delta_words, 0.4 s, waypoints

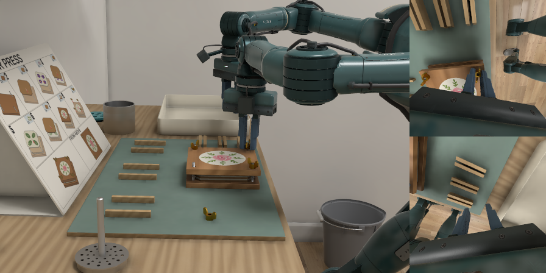R 77 284 1282, 0 100 0, -57 0 82, 36. L 105 326 1095, 0 100 -1, 94 0 -33, 13. Base. Camera 392, 1 27 96, 100 -2 0

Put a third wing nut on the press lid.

R right 0 tipaway 0 L down 1 open 20 B500500500
